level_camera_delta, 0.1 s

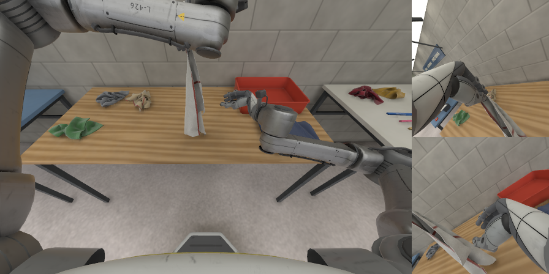R 80 325 481, -84 35 40, 43 0 90, 29, tips 15 28 134, 25 73 135, 6 73 135, -11 74 131. L -63 140 524, -19 89 42, 55 45 -70, 0, tips 17 -43 135, 25 -53 135, 4 -50 135, -12 -51 131. Base. Head 0 49. Camera 623, 0 75 66, 100 0 0

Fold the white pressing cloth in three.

R491504499500509500501t500500500i500500500m500499499 L496499503501487499501t505463481i494520491m501509494r500500500 B500500500
